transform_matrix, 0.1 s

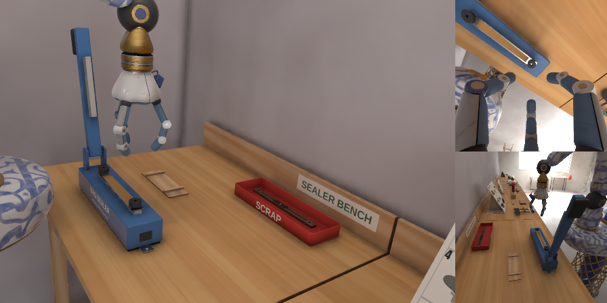R 371 -84 215, -1 0 -100, 13 -99 0, 59, tips 0 -38 147, 32 19 147, -32 19 146. Base. Camera 57 -813 490, 57 75 -33, 81 -57 9
matrix: 0.991 0.133 -0.010 0.371 0.133 -0.991 -0.002 -0.084 -0.010 0.001 -1.000 0.215; gripper: 0.059; thumb: 0.000 -0.038 0.147; index: 0.032 0.019 0.147; middle: -0.032 0.019 0.146
base: 0.000 0.000 0.000

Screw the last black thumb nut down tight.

matrix: 0.988 0.156 -0.013 0.371 0.156 -0.988 0.000 -0.084 -0.013 -0.002 -1.000 0.218; index: 0.033 0.019 0.147
